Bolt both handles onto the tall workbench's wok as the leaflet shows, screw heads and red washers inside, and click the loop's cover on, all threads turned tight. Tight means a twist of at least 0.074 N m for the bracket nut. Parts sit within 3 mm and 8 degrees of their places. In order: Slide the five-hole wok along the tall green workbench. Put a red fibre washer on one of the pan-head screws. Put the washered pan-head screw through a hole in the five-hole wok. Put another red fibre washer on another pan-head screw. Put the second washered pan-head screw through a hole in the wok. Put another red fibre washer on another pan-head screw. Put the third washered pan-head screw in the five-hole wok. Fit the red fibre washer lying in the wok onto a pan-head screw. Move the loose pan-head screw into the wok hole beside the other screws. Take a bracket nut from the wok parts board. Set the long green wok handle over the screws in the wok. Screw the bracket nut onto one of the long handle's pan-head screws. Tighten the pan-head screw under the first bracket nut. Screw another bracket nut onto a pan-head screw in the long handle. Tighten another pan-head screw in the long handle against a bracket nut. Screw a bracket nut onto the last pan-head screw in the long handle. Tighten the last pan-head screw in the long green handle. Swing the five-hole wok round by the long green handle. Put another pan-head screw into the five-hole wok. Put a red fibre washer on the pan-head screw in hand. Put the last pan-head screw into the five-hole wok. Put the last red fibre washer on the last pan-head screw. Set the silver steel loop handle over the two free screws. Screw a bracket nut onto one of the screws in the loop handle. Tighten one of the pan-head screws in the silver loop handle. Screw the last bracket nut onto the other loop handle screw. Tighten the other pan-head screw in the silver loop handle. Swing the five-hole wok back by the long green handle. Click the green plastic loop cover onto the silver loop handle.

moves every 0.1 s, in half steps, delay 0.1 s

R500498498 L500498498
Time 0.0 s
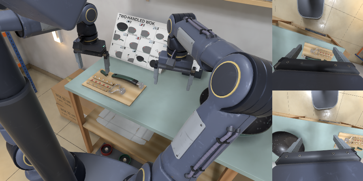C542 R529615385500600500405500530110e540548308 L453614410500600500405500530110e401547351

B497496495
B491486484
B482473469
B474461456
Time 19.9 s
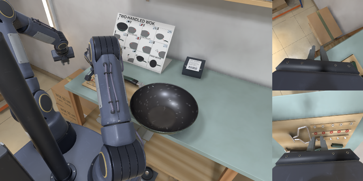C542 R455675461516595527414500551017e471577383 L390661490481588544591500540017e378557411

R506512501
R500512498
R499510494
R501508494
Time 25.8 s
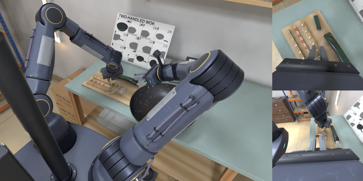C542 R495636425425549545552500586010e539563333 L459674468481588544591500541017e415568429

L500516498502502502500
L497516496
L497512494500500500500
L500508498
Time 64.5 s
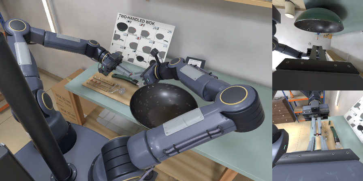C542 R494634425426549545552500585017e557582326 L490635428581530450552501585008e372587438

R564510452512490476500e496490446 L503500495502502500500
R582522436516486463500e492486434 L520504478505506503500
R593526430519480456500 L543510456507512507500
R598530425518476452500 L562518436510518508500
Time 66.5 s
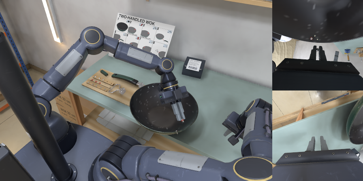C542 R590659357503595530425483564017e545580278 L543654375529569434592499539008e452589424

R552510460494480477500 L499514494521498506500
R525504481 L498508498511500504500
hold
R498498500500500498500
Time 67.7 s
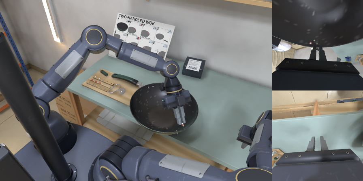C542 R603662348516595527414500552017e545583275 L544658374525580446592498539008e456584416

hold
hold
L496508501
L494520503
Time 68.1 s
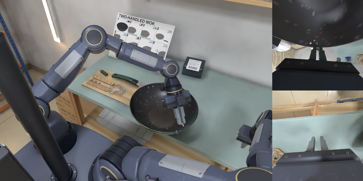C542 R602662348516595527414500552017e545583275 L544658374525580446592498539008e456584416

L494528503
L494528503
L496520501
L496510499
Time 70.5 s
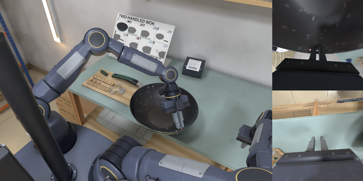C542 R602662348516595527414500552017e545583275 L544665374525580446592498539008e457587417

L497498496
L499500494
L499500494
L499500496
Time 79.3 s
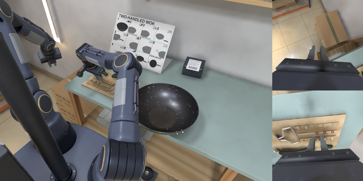C542 R443675468516595526414500552017e488603398 L371661487476588541586500551017e379554407

R502498498
hold
R502500498
R502508500
R502514500
R500514498
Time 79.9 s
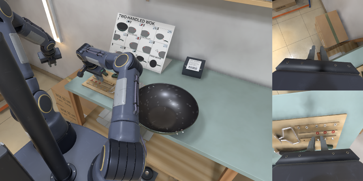C542 R444676468516595527414500552017e488603398 L371661487476588541586500551017e379554407

R499510496
R501508496
R503506495
R502504498
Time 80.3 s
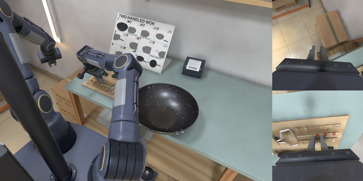C542 R444678468516595527414500552017e488605398 L371661487476588541586500551017e379554407

R500504498
hold
R500502498
R500502498500500500497
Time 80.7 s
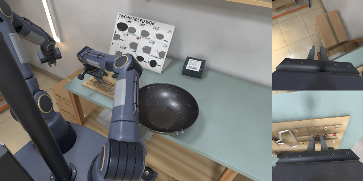C542 R444679468516595526414500552017e488605399 L371661487476588541586500551017e379554407

hold
hold
R501502496500500500497
hold
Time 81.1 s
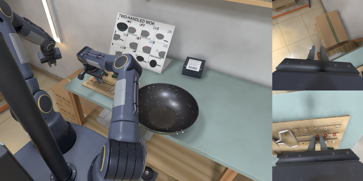C542 R443679469516595526414500552012e488605399 L371661487476588541586500551017e379554407

R501502496500500500497
hold
R502502498
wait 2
R502494498
R502486498
R502470498
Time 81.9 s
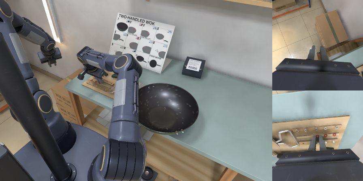C542 R444679468516595526414500552011e488605399 L371661487476588541586500551017e379554407

R501460496500502502500e506488497
R504448491501504506500e517478493
R512444488504508509500e532470488 L506498497
R526446477508520521500e566462480 L531498492
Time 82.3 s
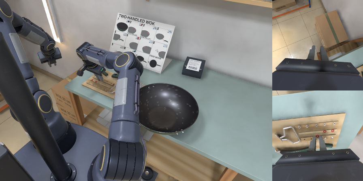C542 R444672468515595526415499553011e490602398 L371661487476588541586500551017e379554407

R538456465508530533500 L561498487
R549466457509536541500 L589496484
R553468454508538543500 L602496482
R552468452506538546500 L608498481
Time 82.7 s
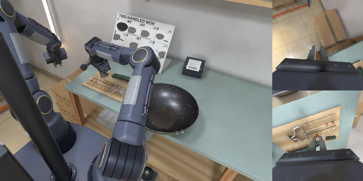C542 R451663462501595530429479567011e507593392 L382661485476588541586500551017e382554407

R552468452502538546500e611488437 L610498480
R550468452500536547500e604498435 L610498480
R551468454498536547500e597500428 L610498480
R551466454496536547500e590502423 L610498480
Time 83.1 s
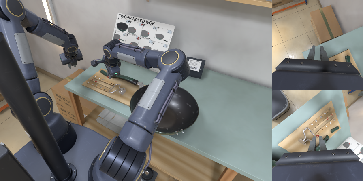C542 R462657453479591536459459582011e530590379 L405661482476588541586500551017e389554411

R551466454494534548500e585510420 L610498480502500502500
R552466452491534550500e582518414 L612498480
R554466452489532551500e576528413 L610500480
R553466454488530549500e568534415 L596506483
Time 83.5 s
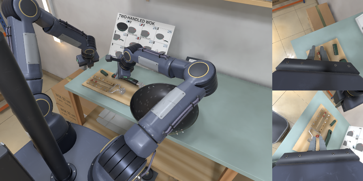C542 R472650444459582540497455589011e548591362 L428661478475587542586500551017e400556415

R551466454486530549500e562542414 L583518485
R551466454485528550500 L553538488
R551464454483524550500 L527552493
R551464454481522550500 L508550497
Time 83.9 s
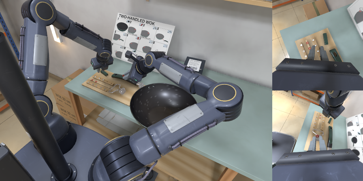C542 R483643435441568544530468590011e561598344 L445665476475587542586500551017e411560420

R547468455480520548500e534560427 L500538498
R538472463483516540500e524552441 L498520498
R528480475487510529500
R512490488493504516500 L498500500
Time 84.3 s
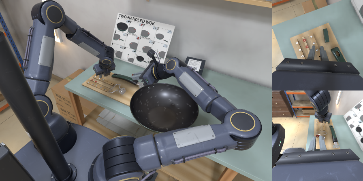C542 R494636426428552545550494586011e568608328 L446673475475587542586500551017e416564423

hold
R498498498
hold
hold
hold
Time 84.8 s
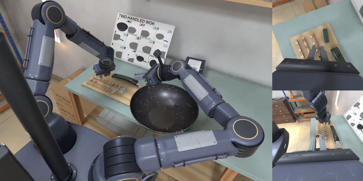C542 R496635425425549545552500586011e569611325 L446673475475587542586500551017e416564423

R496500499
hold
R496500501
hold
hold
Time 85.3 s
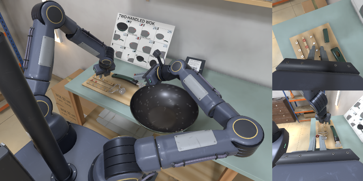C542 R495635425425549545552500586011e569611326 L446673475475587542586500551017e416564423

hold
L500504498
L500510498498502498500
L497512496
L495512495
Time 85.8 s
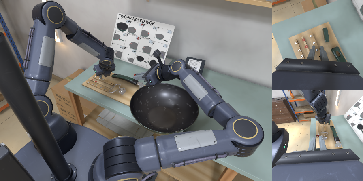C542 R495635425425549545552500586011e569611326 L446675475476588542586500550017e416564424

L497510494
L500508498
L500506500
L498504502
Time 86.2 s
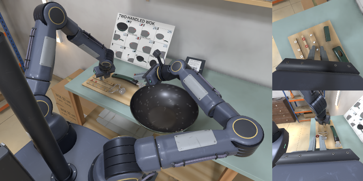C542 R495635425425549545552500586011e569611326 L446677475476588541586500550017e417565425

L498502500
hold
L498500498502500500496
hold
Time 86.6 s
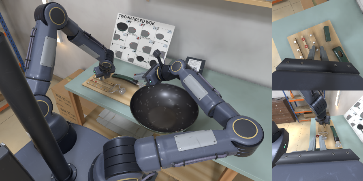C542 R495635425425549545552500586011e569611326 L446678475476588542586500550017e417566425

L500500498500500500500
L500500498500500500497
hold
L498498498500500500497
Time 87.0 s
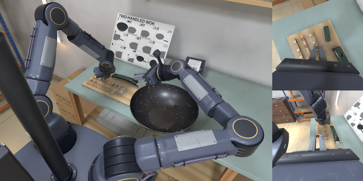C542 R495635425425549545552500586011e569611326 L446678475476587542586500550009e417566425

hold
hold
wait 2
L498492498
L498482498
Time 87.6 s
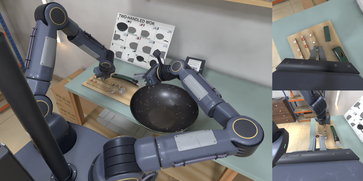C542 R495635425425549545552500586011e569611326 L446678475476587542586500550008e417566425

L500470498
L502460498
L505450493497500494500
L510444486492498487500
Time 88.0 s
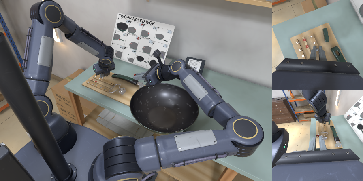C542 R495635425425549545552500586011e569611326 L446671475476588542586500550008e415563423

L517452472481494475500
L530464462473492462500
L537470455468490455500
L540472452465488453500
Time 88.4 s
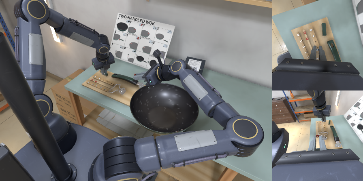C542 R495635425425549545552500586011e569611326 L451662469493596528583490555008e404558419

L541470448461488452500
L542470450459490454500
L541468448459490454500
L540468450460490456500
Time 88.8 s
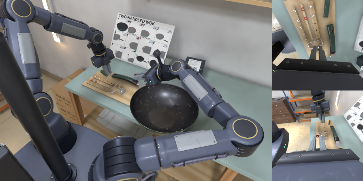C542 R495635425425549545552500586011e569611326 L460656459524597503573480565008e392558418

L540466450458490457500
L540464450455490455500
L540464450454490458500
L537462449454492459500
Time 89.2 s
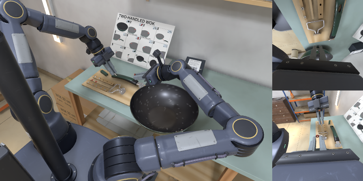C542 R495635425425549545552500586011e569611326 L468649449552583479562480576008e384561420

L537460449452494460500
L536460451452494460500
L536462453452496462500
L536460453455496465500
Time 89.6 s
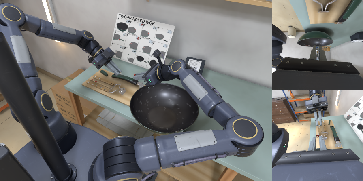C542 R495635425425549545552500586011e569611326 L476641439573555460553490584008e377568426

L535466459465498474500
L534472463478500482500
L535482469488500490500
L534488474
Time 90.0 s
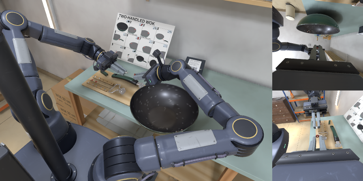C542 R495635425425549545552500586011e569611326 L484635432581532451552500586008e374577432

L529492479
L520494484
L509496492
hold
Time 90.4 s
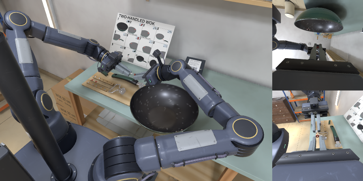C542 R495635425425549545552500586011e569611326 L489634428581531451552500586008e377578434

hold
L500500498
hold
R495494497
R493490497 L498498498
R491488497
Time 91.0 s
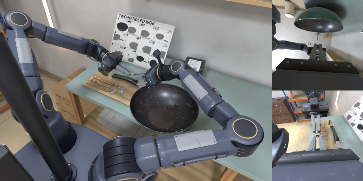C542 R495635425425549545552500586011e569610326 L490634428582531451552500586008e377578434

R494492499
R494496499
R496500501
hold
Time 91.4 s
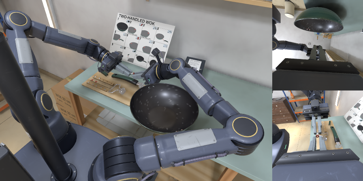C542 R494633425425549545552500586011e568609326 L489634428581531451552500586008e377578434

R498500500
hold
R496498501
hold
R496498499
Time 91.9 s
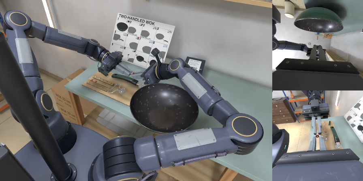C542 R494634425425549545552500586011e568609327 L489634428581531451552500586008e377578434

hold
hold
R498500498
R496500499
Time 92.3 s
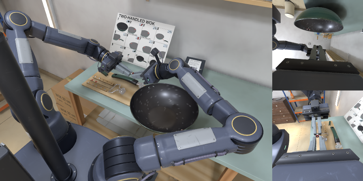C542 R493634425425549545552500586011e568609327 L489634428581531451552500586008e377578434

hold
R496500501
R496500501
R496500501
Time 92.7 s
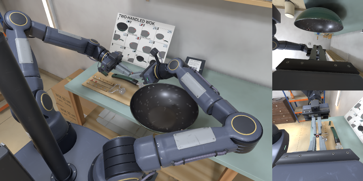C542 R493634426425549545552500586011e568609327 L489634428581531451552500586008e377578434

R494500501
R494500501
R494500501
R496500501
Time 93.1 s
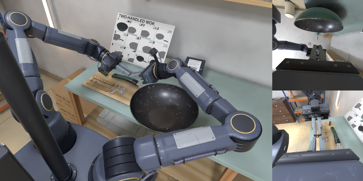C542 R492634426425549545552500586011e568609328 L489634428581531451552500586008e377578434

hold
hold
R498498498500500500507
hold
hold
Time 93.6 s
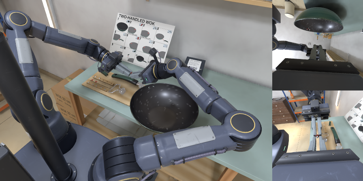C542 R491634427425549545552500586011e568609329 L489634428581531451552500586008e377578434

hold
hold
hold
R507496493
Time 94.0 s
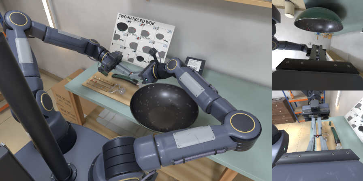C542 R491634427425549545552500586018e568608329 L489634428582531451552500586008e377578434

R516494487
R525494481502500498500e504508477
R530496476501500496500e505508471
R544502464506496487500e504506457
